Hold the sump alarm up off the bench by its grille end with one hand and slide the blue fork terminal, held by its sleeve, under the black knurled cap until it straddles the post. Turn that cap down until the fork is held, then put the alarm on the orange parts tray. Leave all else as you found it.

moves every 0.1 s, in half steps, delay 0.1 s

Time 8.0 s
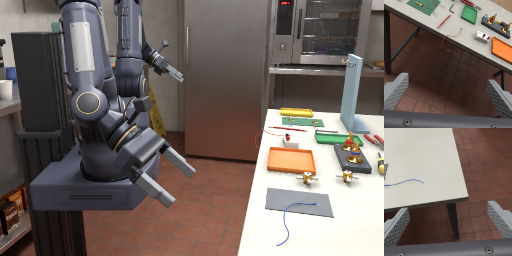C517 R497577400576561478469504405110e439473450 L492560631581555481498470405110e445476583

hold
R500494500e500494500 L500494500
R500482500e500482500 L500480500e500482500
R499466498e498466501 L499464498e499466498
R499452498e498458508 L499452498e500458496
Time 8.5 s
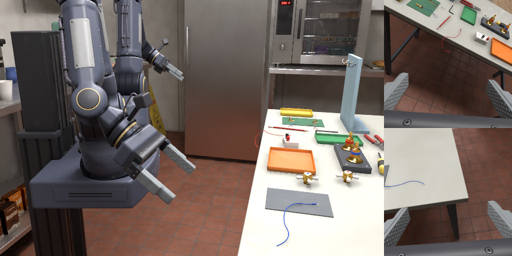C517 R497574400576561478469504405110e439472450 L492557631581555481498470405110e445475583

R499446498e496456514 L499448498e500454496
R500450500e499456510 L498450501e500456496
R500456500e499456503 L500454500e500456500
R500460500e502458495 L500460500e501458502
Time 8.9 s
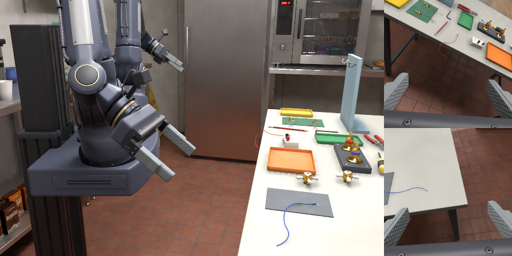C517 R497563400576561478469504405110e438463452 L491547631581555481498470405110e445466582

R499468498e504458482 L500468500e500458509
R499484498e505472481 L499484498e500474509
hold
hold
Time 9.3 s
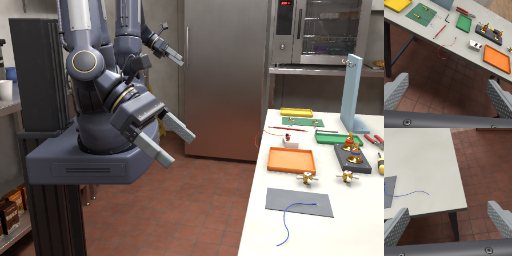C517 R497558400576561478469504405110e439455449 L491542631581555481498470405110e445458583

hold
hold
hold
B507502500
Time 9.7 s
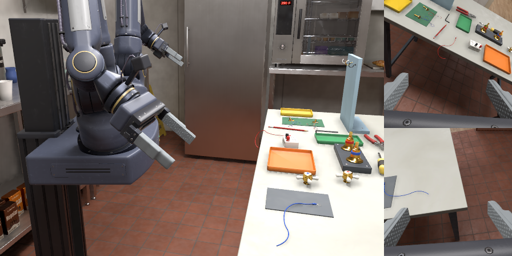C517 R497558400576561478469504405110e439455450 L491542631581555481498470405110e445458583

L500498500 B519505500
B533509500
B545512500
B555514500
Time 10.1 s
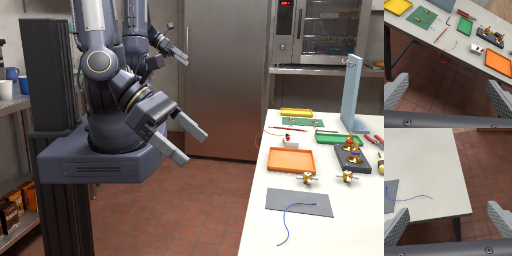C517 R506558402576561478469504405110e446455451 L500541633581555481498470405110e452458585

B558515499
B559516499
B553514500
B545512500
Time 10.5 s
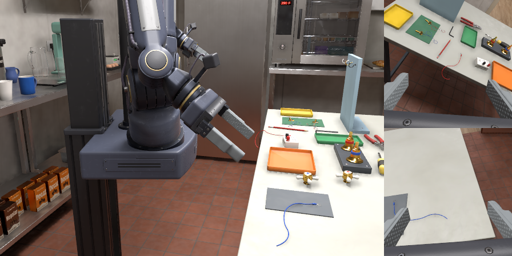C517 R531558409576561478469504405110e470455458 L526542640581556481498470405110e476458591

B535509500
B520505500
hold
hold
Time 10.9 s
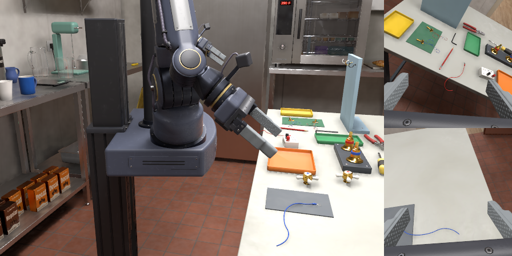C517 R544558412576561478469504405110e485455462 L538542643581556481498470405110e491458595

hold
hold
hold
R500500500
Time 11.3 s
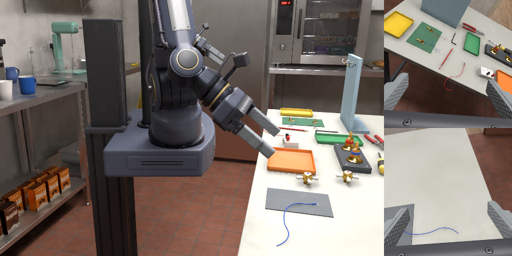C517 R543558412576561478469504405110e485455462 L537542643581555481498470405110e491458595

hold
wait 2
R505506488497502504460 L507506496500506500466
R510514476494504506460 L517514493500514500500
R517522465491506509460 L528522489500522500500
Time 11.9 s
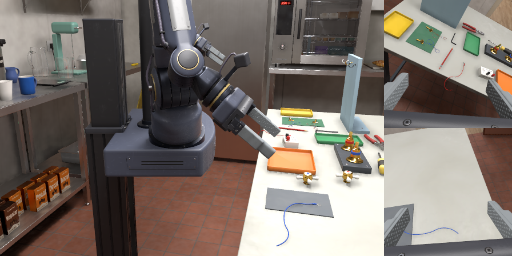C517 R543559411575562477468503405110e485455461 L538542643581555480497470405110e491458595

R523528455490508515500 L536528487501528502500
R531542449488508520460 L545534482501534502500
R538552454490506524460 L547534481502536499500
R539556471495504524460 L541532479501532497500
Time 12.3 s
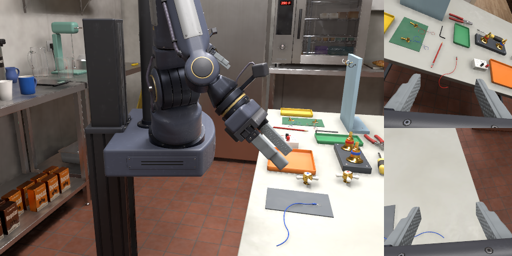C517 R548565402568567469464493407070e487456450 L545548640575556465479470407076e492462604

R534548490500502521466 L535528481502526499500
R528542501504500519500 L531524483502524499500
R524532505504500516500 L524518486502520499500
R517524509504500511500 L517512489499514498500
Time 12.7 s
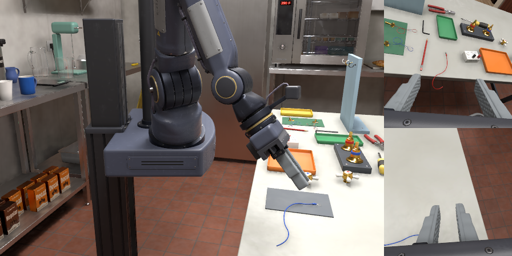C517 R555576399556576467465486408021e493461436 L553554636566556450459471414076e495467614

R513520511505498509500e532504496 L513510490499510498500
R510518510504498507500e540502505 L513510490502510499500
R512516509502498508500e541500507 L513512490502512499500
R514514508503498510500e538502506 L515512490502512499500
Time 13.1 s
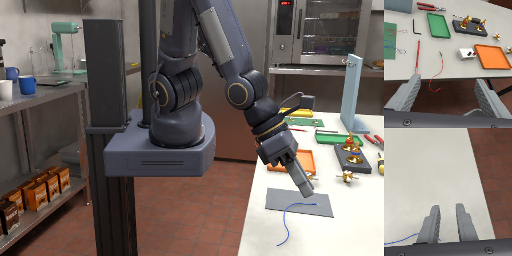C517 R559580401550581470466487407021e499462434 L557557634562555444451472418076e497469617

R517524518507496512500e546504504 L523518483501518497500
R526534534511494519500 L536526473500526496500
R530540545513492523500 L547536465502534495500
R530538554515492524500 L551538460502536495500
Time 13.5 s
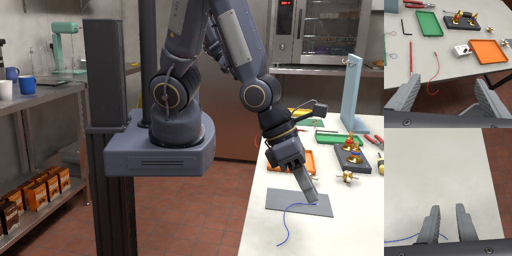C517 R563586405543587476470488405021e510463435 L562561630555554436439473425076e500473622

R525536557516492525500e550518500 L550538454501536493500
R523532558515490524500 L548536450502536492500
R519528556515490524500 L547538449502536492500
R517524559515490524500e529522482 L546536447501534490500
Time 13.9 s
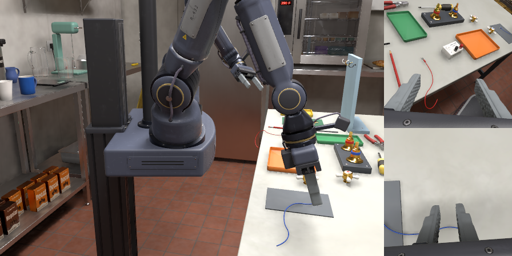C517 R569593417528595488478494403021e521467436 L573569621538553424420477444076e510482630

R516520562514490524500e528524480 L546534442501534490500
R515516560512490525500e530526479 L546528438501534490500
R511514558510492526500e533528482 L544524435500534488500
R511512558508492527500e538532481 L542524431500536488500
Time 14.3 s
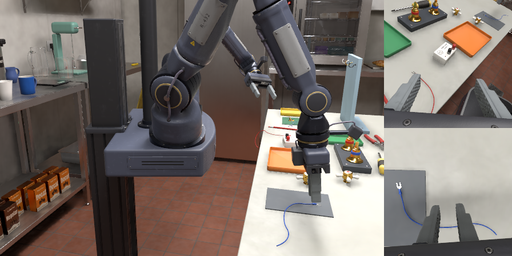C517 R573598430510599498486500401021e527472432 L584577610521551417407483466076e521492633

R511510558507492528500e542536486 L541530425500536488500
R512506555506494527500e546534497 L538538424499534487500
R509504552503494526500 L533544424499532487500
R507500546500496525500 L530546426500530488500
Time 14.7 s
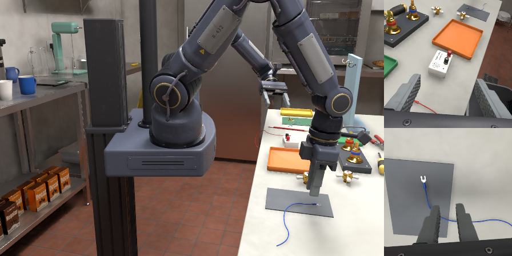C517 R575600442490599503491502400021e536479430 L593584594504550414401492491076e534501632

R505500534499498519500e536526507 L522540437500524491500
R505500525498498513500e524524498 L517532452501516493500
R501498513499498507500 L510518472500510496500
R498498505 L503506489
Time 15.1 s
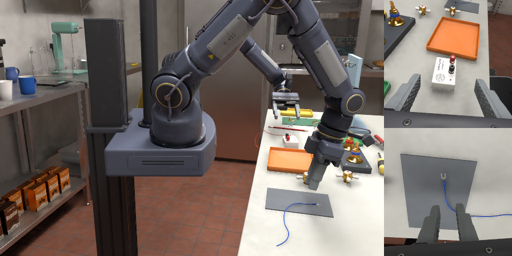C517 R577601450476597502493500400021e543484432 L598592581491550414400499509076e545510628

hold
R497500499500500500500
R499500498
hold
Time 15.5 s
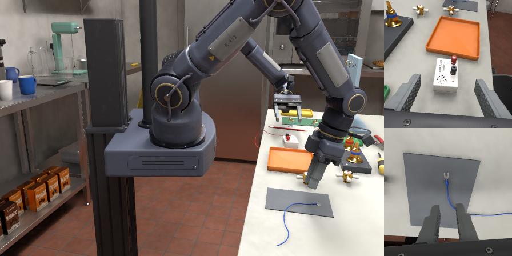C517 R577600450474597502493500400021e544484432 L599593580490550414401499511076e546512628

hold
L497496499
hold
hold
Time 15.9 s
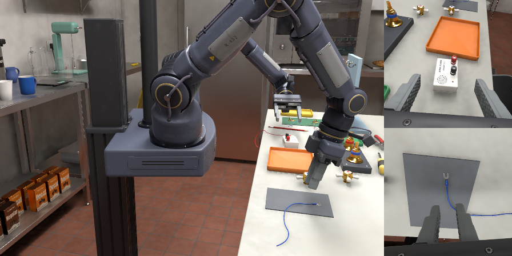C517 R577601450474597502493500400021e544484432 L599593580490550414401499511076e546512628

hold
R500508500 L496514493
R502518499500502500500 L497530486
R504528500 L498548476501502497500
R506534499500504500500 L497556470e518542499
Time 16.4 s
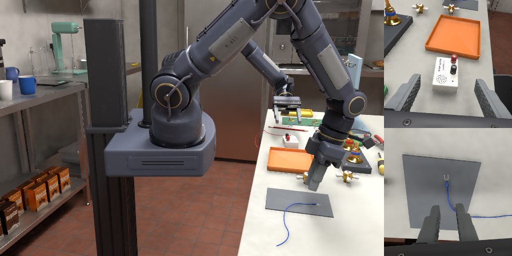C517 R578602450474597502493500400021e545486432 L599596579490550414401500511076e547513628

R505534497 L496554468e517540497
R503532498 L495544471e514534497
R500526500 L495534475
R497518499 L496526480
